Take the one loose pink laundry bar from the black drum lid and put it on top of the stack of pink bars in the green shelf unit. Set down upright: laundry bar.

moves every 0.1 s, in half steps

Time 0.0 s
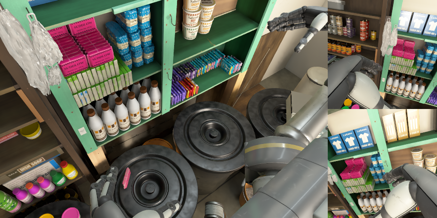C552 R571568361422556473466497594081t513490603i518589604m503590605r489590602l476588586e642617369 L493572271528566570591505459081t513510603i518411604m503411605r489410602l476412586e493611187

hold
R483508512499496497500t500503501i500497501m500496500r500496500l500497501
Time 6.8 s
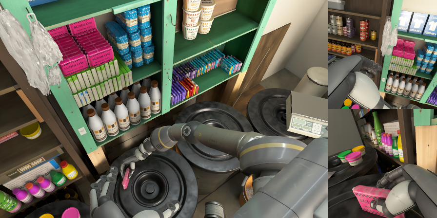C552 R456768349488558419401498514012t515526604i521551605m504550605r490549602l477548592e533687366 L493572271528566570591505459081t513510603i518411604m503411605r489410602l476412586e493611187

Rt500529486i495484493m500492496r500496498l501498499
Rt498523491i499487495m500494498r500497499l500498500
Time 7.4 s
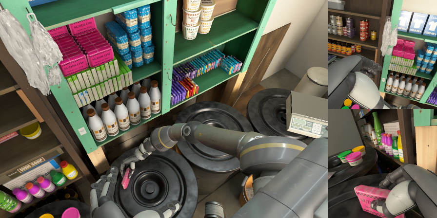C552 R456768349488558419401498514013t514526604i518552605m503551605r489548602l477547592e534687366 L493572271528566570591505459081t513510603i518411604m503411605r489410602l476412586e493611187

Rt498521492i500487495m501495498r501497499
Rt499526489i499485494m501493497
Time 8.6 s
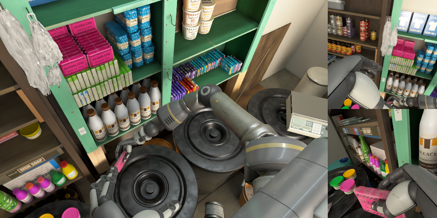C552 R453727356472561425407503536013t513525605i518551605m503550605r490549602l477547591e548657391 L493572271528566570591505459081t513510603i518411604m503411605r489410602l476412586e493611187

R493388523503528495500i499491497m500497499r500499499l501500500
R496388522504530495500t498518494
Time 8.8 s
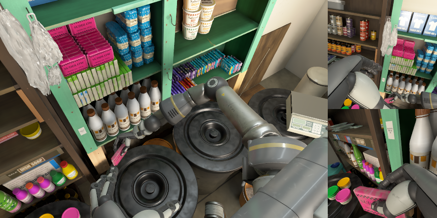C552 R452715358466562430411504546013t512525604i518551605m503550605r490549602l477548592e553650394 L493572271528566570591505459081t513510603i518411604m503411605r489410602l476412586e493611187

R496388522504532497500
R496390522503534499500t499520493i499490496m501496498l500499500
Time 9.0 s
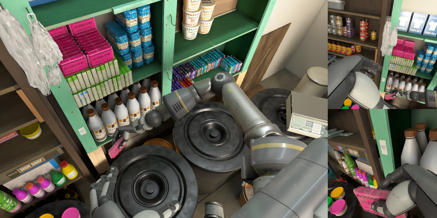C552 R452703361458563435418504557013t512525604i518551605m503550605r490550602l477548592e558646396 L493572271528566570591505459081t513510603i518411604m503411605r489410602l476412586e493611187

R497388521503534499500
R499388520503534499500
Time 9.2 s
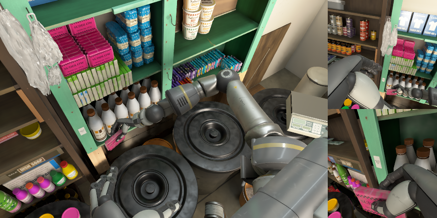C552 R451691364450564442426503567013t512525604i517551605m504551605r490550602l477548592e562643397 L493572271528566570591505459081t513510603i518411604m503411605r489410602l476412586e493611187

R500388518503536499500t500524491i500488496m500495498l501498499
R502388519502538501500t500526490i500487495m500494498
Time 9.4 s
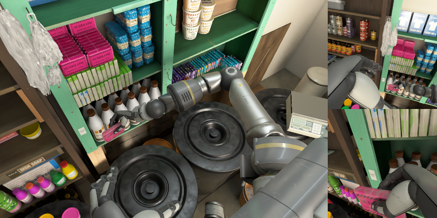C552 R451679366443565450436503577013t512526604i518551605m504551605r490550602l477548592e564641398 L493572271528566570591505459081t513510603i518411604m503411605r489410602l476412586e493611187

R501388516502538501500t500526489i499486495e500468500
R504388515504538502500e493462497
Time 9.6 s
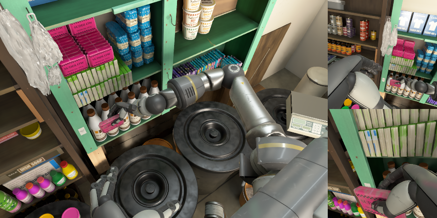C552 R451667368436565459447502585013t512526604i517551605m503551605r490550602l477548591e565638398 L493572272528566570591505459081t513510603i518411604m503411605r489410602l476412586e493611187

R505388513505538503500t500524490
R507388512505538504500
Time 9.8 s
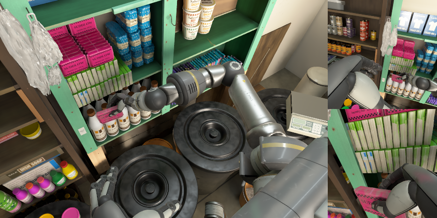C552 R452655370430564470460500592013t512526604i516551605m503551605r490550602l477548591e563634397 L493572271528566570591505459081t513510603i518411604m503411605r489410602l476412586e493610187

R508392511503538504500t500522492i500487495l501499500
R506392510503538504500t500521492m500495498
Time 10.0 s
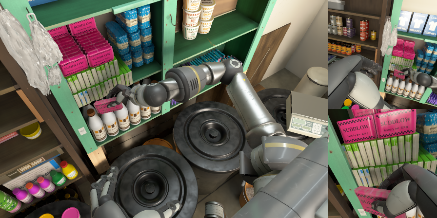C552 R453643371425564480473498596013t512526604i516551605m503551605r490550602l477548592e561630396 L493572271528566570591505459081t513510603i518411604m503411605r489410602l476412586e493611187

R506390510504540506500t499520493i501488496
R508388511505540507500t499519493r500499500l500499500e460446477
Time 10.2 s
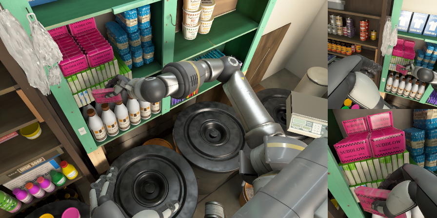C552 R453631373422562493488496599013t512526604i517551605m503551605r490550602l477548592e556626394 L493572271528566570591505459081t513510603i518411604m503411605r489410602l476412586e493611187

R507388512505538507500i500489496e462442473
R504392515504534506500t499518493i499490496m501496498e464444469
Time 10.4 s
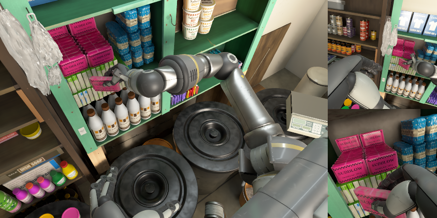C552 R454619374420560505501494600013t512525604i518551605m503551605r490550602l477548592e552620391 L493572271528566570591504459081t513510603i518411604m503411605r489410602l476412586e493611187

R499398517504530506500t499518494r500498499l501498499
R494410522505524504500t500519493
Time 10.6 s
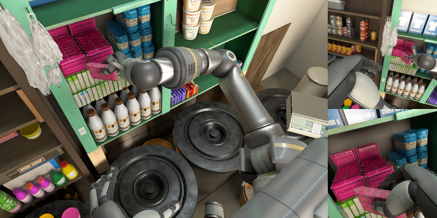C552 R454608377420558514512493599013t512525604i517551605m504551605r489550602l477548592e549614388 L493572271528566570591505459081t513510603i518411604m503411605r489410602l476412586e493610187

R488430525503514504500t500523491i500487495m500495498
R488456521502506501500t501526490i500486495m500494498
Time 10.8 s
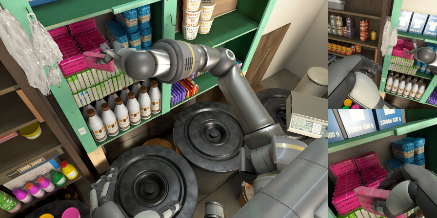C552 R452602380420558517516493598013t512525604i518551605m504551605r489550602l477548591e546611385 L493572271528566570591505459081t513510603i518411604m503411605r489410602l476412586e493611187

R494480513t501527489l500499500
hold
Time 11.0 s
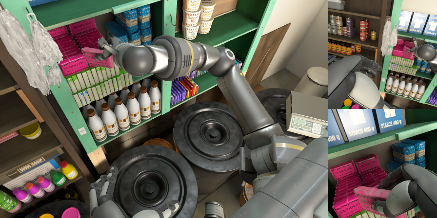C552 R452600380420558518516492598013t512526604i518551605m504551605r489550602l477548592e546610385 L493572271528566570591505459081t513510603i518411604m503411605r489410602l476412586e493611187

Rt501525489
Rt501523491l501498499
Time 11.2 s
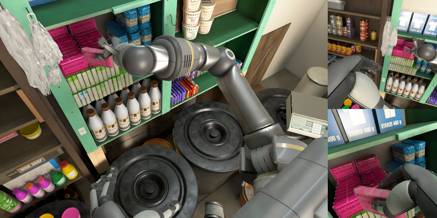C552 R452600380420558518516492598013t513526604i518551605m504551605r489550602l477548592e546610385 L493572271528566570591505459081t513510603i518411604m503411605r489410602l476412586e493611187

R490500517t500521492i499488495m500495498
R471500546497500501500t500520493
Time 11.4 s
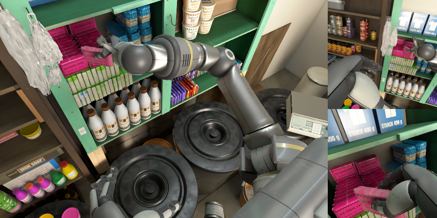C552 R450600383420558518516492598013t513526604i518551605m503551605r489550602l477548591e546610385 L493572271528566570591505459081t513510603i518411604m503411605r489410602l476412586e493611187

R452502572i499488496l500499500
R443502588497500501500t500519493i499489496r500499500
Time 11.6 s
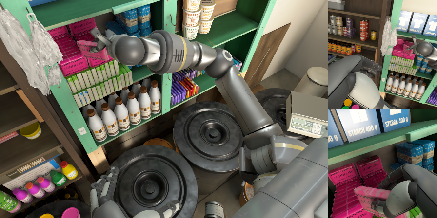C552 R444601392420558517517494598013t513525605i518551605m503551605r489550602l477548592e544611384 L493572271528566570591505459081t513510603i518411604m503411605r489410602l476412586e493611187

R445502587
R451502574
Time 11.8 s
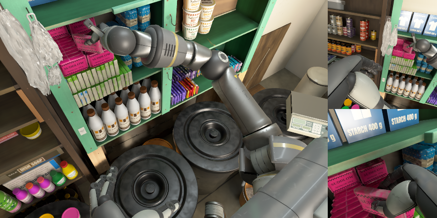C552 R439601401420558517517494598013t513526604i518551605m503551605r489550602l477548592e541612383 L493572271528566570591505459081t513510603i518411604m503411605r489410602l476412586e493611187

R463504558499500502500
R475508539t500521492i499488495r501498499l500498499
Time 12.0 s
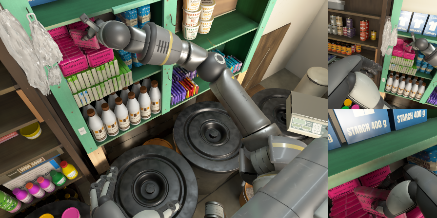C552 R436601405420558517517495598013t513526604i517551605m503551605r489550602l477548592e538612381 L493572271528566570591505459081t513510603i518411604m503411605r489410602l476412586e493611187

R485512522
R494516508500500500500
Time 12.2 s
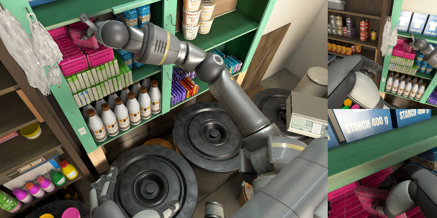C552 R434603408420558516517495598013t513526604i516551605m503551605r490550602l477547591e537613381 L493572271528566570591505459081t513510603i518411604m503411605r489410602l476412586e493611187

R499512502t500523491i500487495r500499500
Rt501524490i500486495m500494498
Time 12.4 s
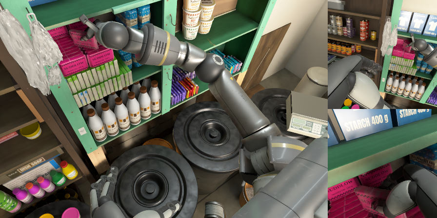C552 R434604408420557516516495599013t513526604i517551605m503551605r490550602l477547591e537613381 L493572271528566570591505459081t513510603i518411604m503411605r489410602l476412586e493610187

Rt501525490
Rr500498500l501499500
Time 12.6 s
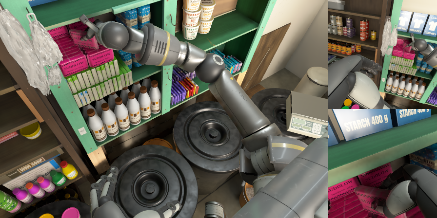C552 R434604408420557516516495598013t513526604i516552605m503551605r490550602l477548591e537613381 L493572271528566570591505459081t513510603i518411604m503411605r489410602l476412586e493611187

hold
R497506501t500513496i501492498m501497499r500499500
Rt500500499i501500500m501500500r500500499l499500500
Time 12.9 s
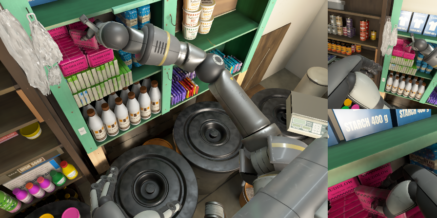C552 R434604408420557517517495598013t513526604i517552605m503551605r490550602l477547591e537613381 L493572271528566570591505459081t513510603i518411604m503411605r489410602l476412586e493611187

Rt500499500i500501500m500501500r500501500
Rr500502500l499501500
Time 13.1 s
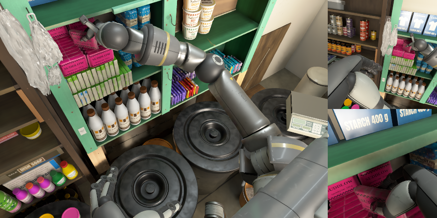C552 R434604408420557516517495598016t514523604i517553605m503552605r490550602l476548591e537613381 L493572271528566570591505459081t513510603i518411604m503411605r489410602l476412586e493611187

Rt499500500i499501500m499501500l500502500
R502500501i499502500m500502500r500502500l500502500
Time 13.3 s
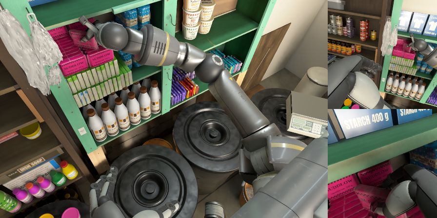C552 R433605408420558516517495598017t513523605i516553605m503552605r490551602l476549591e537614381 L493572271528566570591505459081t513510603i518411604m503411605r489410602l476412586e493611187

Rt499496500i500505500m500505500r500505500l500506500
Rt499492500i500508500m500509500r500509500l500512500
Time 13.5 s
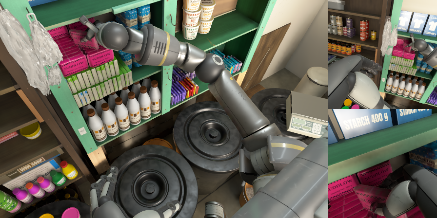C552 R434604408420558516517495598022t513522605i516556605m503555605r490554602l476552591e537614381 L493572271528566570591505459081t513510603i518411604m503411605r489410602l476412586e493611187

Rt500491500i501510500m500511500r500510500l499513501
Rt500492500i501508500m500509500r500510500l501512500
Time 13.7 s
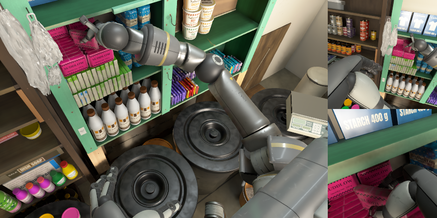C552 R434604408420558516517495598034t513516605i517562605m503562605r490561602l476561592e537614381 L493572271528566570591505459081t513510603i518411604m503411605r489410602l476412586e493611187

Rt500496500r500507500l501508500
hold
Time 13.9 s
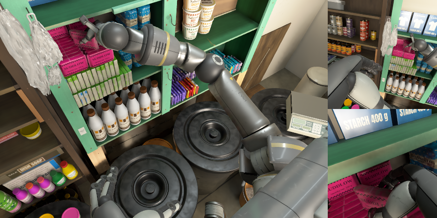C552 R434604408420558516517495598040t512513605i517565605m503565605r490565602l477566592e537613381 L493572271528566570591505459081t513510603i518411604m503411605r489410602l476412586e493611187

hold
Rl500501500
R511498496
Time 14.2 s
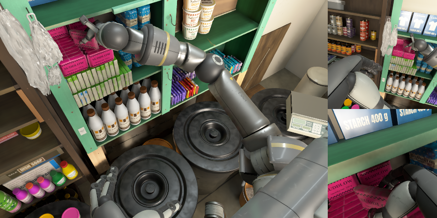C552 R434604408420558516517495598040t512513605i517566605m503566605r490566602l477567592e537613381 L493572271528566570591505459081t513510603i518411604m503411605r489410602l476412586e493611187

R533496491
R554494484
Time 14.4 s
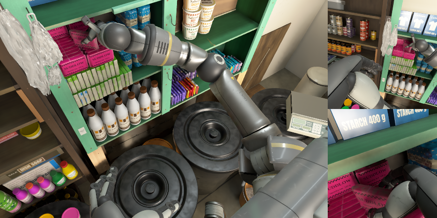C552 R437604408420558517517495598040t512513605i517566605m503566605r490566602l477568592e540614383 L493572271528566570591504459081t513510603i518411604m503411605r489410602l476412586e493611187

R568492473
R569494453
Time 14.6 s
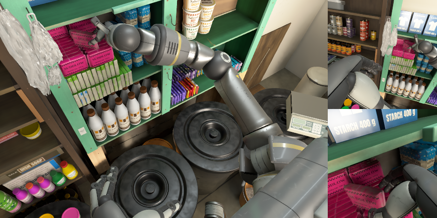C552 R444603405420557517517495598040t512513605i517566605m503566605r490566602l477568592e546614387 L493572271528566570591505459081t513510603i518411604m503411605r489410602l476412586e493611187

R564496431e541494517
R556500420
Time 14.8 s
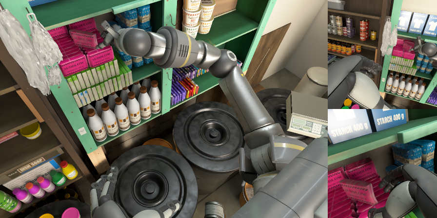C552 R451603398420557517517495598040t512513605i517566605m503566605r490566602l477568592e550614389 L493572271528566570591505459081t513510603i518411604m503411605r489410602l476412586e493611187

R543500423
R526500446
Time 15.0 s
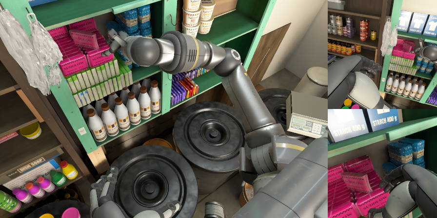C552 R456603389420557517517495598040t512513605i517566605m503566605r490566602l477568592e552614389 L493572271528566570591505459081t513510603i518411604m503411605r489410602l476412586e493611187

R508500473
hold
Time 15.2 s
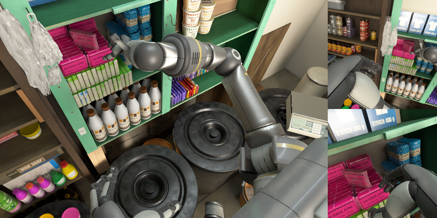C552 R457603386420557517517495598040t512513605i517566605m503566605r490566602l477568592e552613389 L493572271528566570591505459081t513510603i518411604m503411605r489410602l476412586e493611187

hold
hold
hold
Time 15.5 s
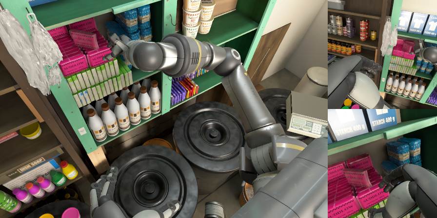C552 R457603386420557517517495598040t512513605i517566605m503566605r490566602l477568592e552613389 L493572271528566570591505459081t513510603i518411604m503411605r489410602l476412586e493611187

hold
R498500499
hold
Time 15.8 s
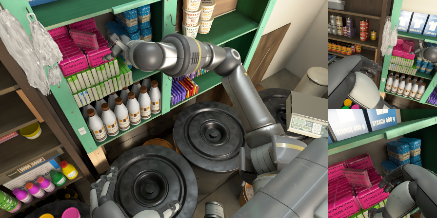C552 R457603386420558516517495598040t512513605i517566605m503566605r490566602l477568592e552613389 L493572271528566570591505459081t513510603i518411604m503411605r489410602l476412586e493611187

hold
R499500502
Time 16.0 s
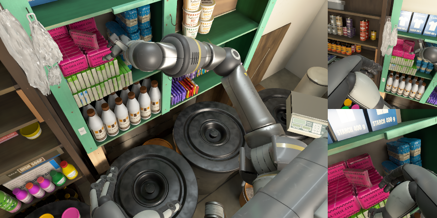C552 R457603386420558516517495598040t512513605i517566605m503566605r490566602l477568592e552613389 L493572271528566570591505459081t513510603i518411604m503411605r489410602l476412586e493611187

hold
hold
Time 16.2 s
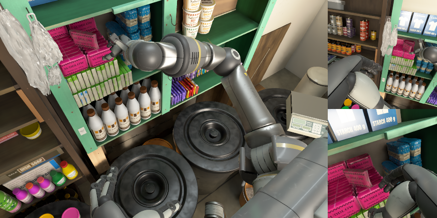C552 R457603386420558516517495598040t512513605i517566605m503566605r490566602l477568592e552613389 L493572271528566570591505459081t513510603i518411604m503411605r489410602l476412586e493611187

hold
hold
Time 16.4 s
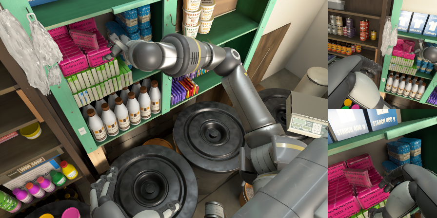C552 R457603386420558516517495598040t512513605i517566605m503566605r490566602l477568592e552613389 L493572271528566570591505459081t513510603i518411604m503411605r489410602l476412586e493611187

hold
hold
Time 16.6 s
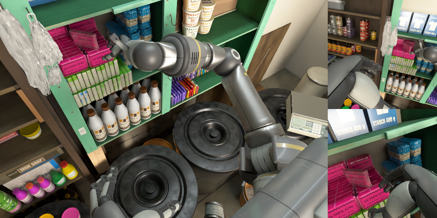C552 R457603386420558516517495598040t512513605i517566605m503566605r490566602l477568592e552613389 L493572271528566570591505459081t513510603i518411604m503411605r489410602l476412586e493611187

hold
hold
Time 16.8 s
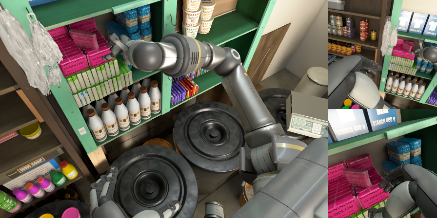C552 R457603386420558516517495598040t512513605i517566605m503566605r490566602l477568592e552613389 L493572271528566570591505459081t513510603i518411604m503411605r489410602l476412586e493611187

done
